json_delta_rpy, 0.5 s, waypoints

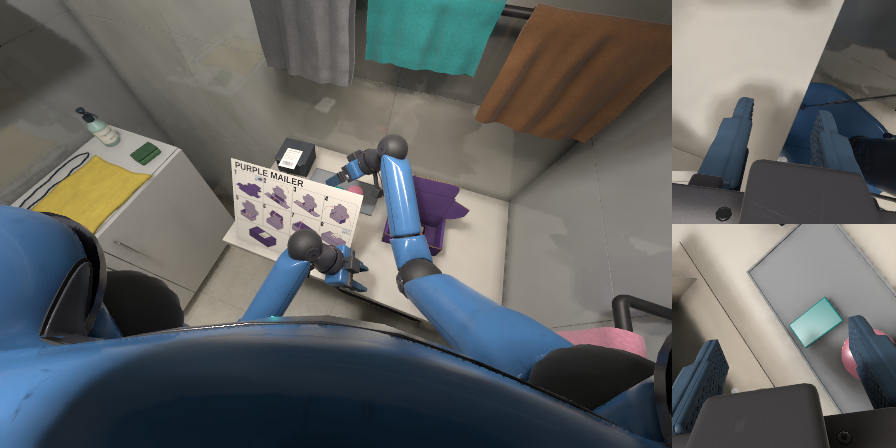R 598 69 130, 17 58 -80, 76 -60 -27, 94. L 288 -31 98, 1 -61 -79, -100 -3 1, 46. Base. Camera 94 9 756, 47 7 -88, 15 -99 0

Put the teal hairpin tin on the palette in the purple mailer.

{"right": {"position": {"x": 19.9, "y": 27.3, "z": -74.8}, "rotation": {"roll": -15.1, "pitch": -7.6, "yaw": 28.3}}, "left": {"position": {"x": 0.0, "y": 0.1, "z": 0.1}, "rotation": {"roll": -0.1, "pitch": 0.0, "yaw": 0.0}}, "base": {"forward": 0.0, "left": 0.1, "turn_left": 0.0}}
